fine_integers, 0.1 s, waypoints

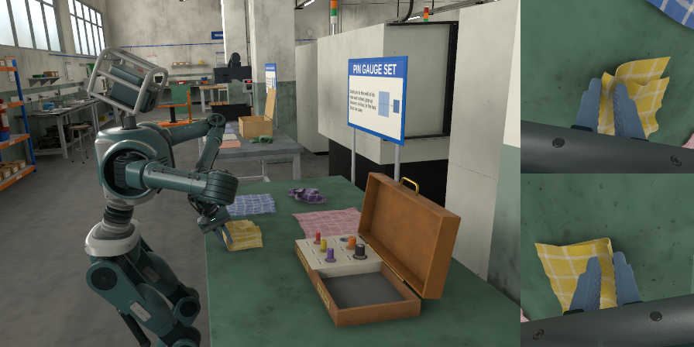R 328 -116 31, 40 1 -92, -92 -2 -40, 15. L 332 115 31, 41 1 -91, 91 0 41, 15. Base. Camera 276 -1463 634, 13 96 -26, 99 -15 -5
32815,-11560,3056,-20111,19758,-4151,1543,33156,11489,3066,19888,19981,4397,1525,0,0,0

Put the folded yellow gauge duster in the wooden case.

31883,-11624,6761,-20944,20612,-2740,1543,32445,11440,6647,20737,20808,3012,1525,-5,66,0
